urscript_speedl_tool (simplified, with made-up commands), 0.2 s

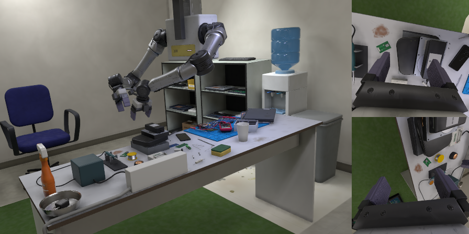R -341 366 1814, 24 91 -34, 51 -42 -75, 94. L -224 385 1646, -25 90 35, 82 0 57, 80. Base. Camera 1338, -2 24 97, 100 7 0

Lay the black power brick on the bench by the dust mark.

right: speedl(in_tool([0.000, 0.000, 0.000, 0.00, 0.00, 0.00]), a=5)
right: rq_move(0)
left: speedl(in_tool([0.000, 0.000, 0.000, 0.00, 0.00, 0.00]), a=5)
left: rq_move(37)
set_base([-0.189, 0.027, 0.06])
